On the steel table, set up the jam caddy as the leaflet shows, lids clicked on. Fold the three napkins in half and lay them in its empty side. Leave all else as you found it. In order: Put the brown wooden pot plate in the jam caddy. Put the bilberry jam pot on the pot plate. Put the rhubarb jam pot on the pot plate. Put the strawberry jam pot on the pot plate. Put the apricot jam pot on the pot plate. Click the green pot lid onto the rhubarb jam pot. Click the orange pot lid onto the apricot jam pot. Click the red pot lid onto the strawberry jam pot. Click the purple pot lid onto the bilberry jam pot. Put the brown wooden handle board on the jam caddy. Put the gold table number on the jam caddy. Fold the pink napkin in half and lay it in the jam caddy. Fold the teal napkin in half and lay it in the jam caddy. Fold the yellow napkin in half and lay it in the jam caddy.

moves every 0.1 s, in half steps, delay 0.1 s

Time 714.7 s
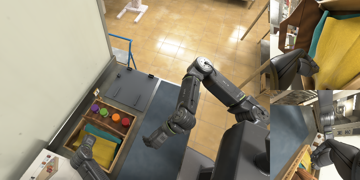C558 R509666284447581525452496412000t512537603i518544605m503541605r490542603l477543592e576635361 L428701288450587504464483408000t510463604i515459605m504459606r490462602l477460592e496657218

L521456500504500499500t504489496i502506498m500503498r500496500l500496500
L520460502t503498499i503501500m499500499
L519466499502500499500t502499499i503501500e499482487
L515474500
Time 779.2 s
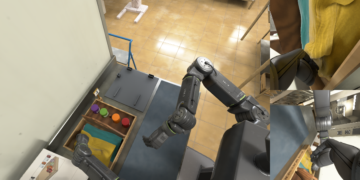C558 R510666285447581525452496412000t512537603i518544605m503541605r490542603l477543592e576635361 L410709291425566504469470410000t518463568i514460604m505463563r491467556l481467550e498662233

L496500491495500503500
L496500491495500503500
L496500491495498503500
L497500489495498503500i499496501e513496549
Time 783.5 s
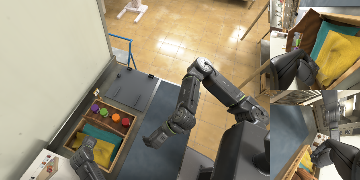C558 R509666284447581525452496412000t512537603i518544605m503541605r490542603l477543592e576635361 L432695282448585495465473410000t518463568i515461604m505463563r491467556l481467550e496647210

L557514462481496493500
L562516460479496492500
L562522460479494494500
L557530460482496497500
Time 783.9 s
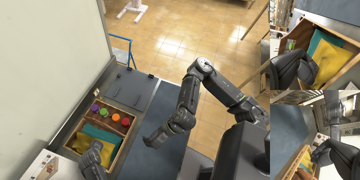C558 R509666284447581525452496412000t512537603i518544605m503541605r490542603l477543592e576635361 L442698275451586484466464413000t518463568i515460604m505463563r491467556l481467550e497644203

L546538470486498498500
L533542478490498499500
L520536487
L512530495
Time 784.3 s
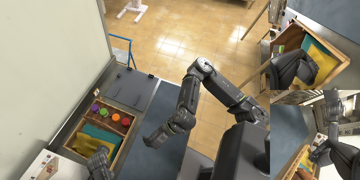C558 R509666284447581525452496412000t512537603i518544605m503541605r490542603l477543592e576635361 L448705270452585477468459415000t518463568i515460604m505463563r491467556l481467550e497645199

L504522499
L504520501
L504516501
L504512499
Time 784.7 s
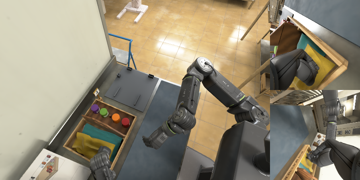C558 R509666284447581525452496412000t512537603i518544605m503541605r490542603l477543592e576635361 L448709270452585477468459415000t518463568i515460604m505463563r491467556l481467550e497647199

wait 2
Li500498501
hold
Li499497501
hold
Li499496501
L505502497i499495502
L507502496
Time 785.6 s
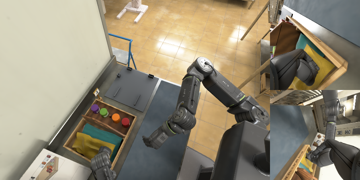C558 R509666284447581525452496412000t512537603i518544605m503541605r490542603l477543592e576635361 L449709270452585477468459415000t518463568i515462603m505463563r491467556l481467550e497647199

L510502493e501494496
L510502493i499494501
L510502493499500502500
L512502493i499494501
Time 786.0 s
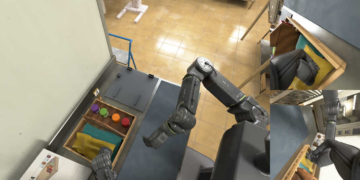C558 R509666284447581525452496412000t512537603i518544605m503541605r490542603l477543592e576635361 L450709269451584477468459415000t518463568i515462604m505463563r491467556l481467550e498646198

L512502493
L512502493498500499500i499494501
L510502493
L510502493
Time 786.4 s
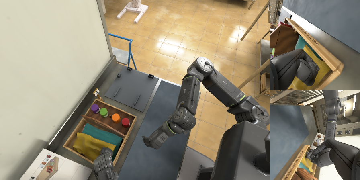C558 R509666284447581525452496412000t512537603i518544605m503541605r490542603l477543592e576635361 L451709268451584477468458415000t517463568i515462604m505463563r491467556l481467550e498646196

L510502493i499493502
L510502493
L510502493498500499500
L510502493i499493502
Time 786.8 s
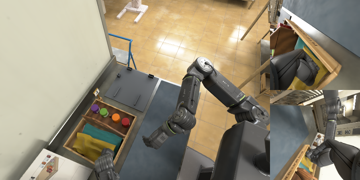C558 R509666284447581525452496412000t512537603i518544605m503541605r490542603l477543592e576635361 L452709267451584477468458415000t517463568i515462604m505463563r491467556l481467550e498645195

L510502493i499492502
L510504493
Li499492502
hold
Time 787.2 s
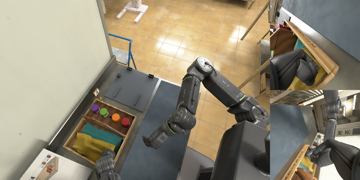C558 R509666285447581525452496412000t512537603i518544605m503541605r490542603l477543592e576635361 L454709266451584476468457416000t517463568i515461604m505463563r491467556l481467550e499645194

hold
Li499491502
hold
L502500499
L502490499i498490502
L501478502
L495462509504500499500i498490502
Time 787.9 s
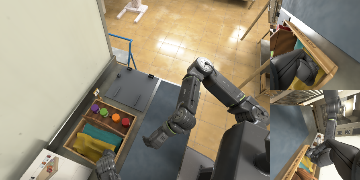C558 R509666284447581525452496412000t512537603i518544605m503541605r490542603l477543592e576635361 L454708266451584476468457416000t517463568i514459605m505463563r491467556l481467550e499645194

L487448515509500496500i500498501
L474442524514500496500i500503499
L465444534517500492500i501505499
L457458542519500491500
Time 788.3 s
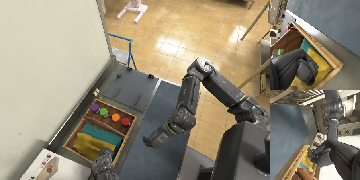C558 R509666284447581525452496412000t512537603i518544605m503541605r490542603l477543592e576635361 L451700269453586481467463413000t518463568i514457605m505463563r491467556l481467550e498644196

L451472546522500490500e489506551
L454484545521500492500
L461488541519500493500
L472490532516500496500
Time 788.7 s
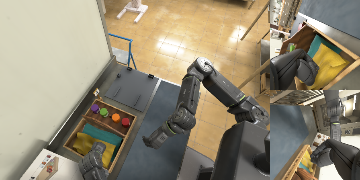C558 R509666285447581525452496412000t512537603i518544605m503541605r490542603l477543592e576635361 L443696277459591491465475410000t518463568i515460604m505463563r491467556l481467550e497645204

L481494522511500497500
L490496512
hold
hold
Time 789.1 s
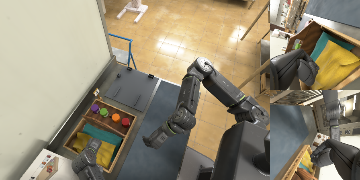C558 R509666284447581525452496412000t512537603i518544605m503541605r490542603l477543592e576635361 L439695280461592497464481408000t518463568i515460604m505463563r491467556l481467550e496647207

hold
L507504498498500501500
L510510495495500503500
L515518490491500504500
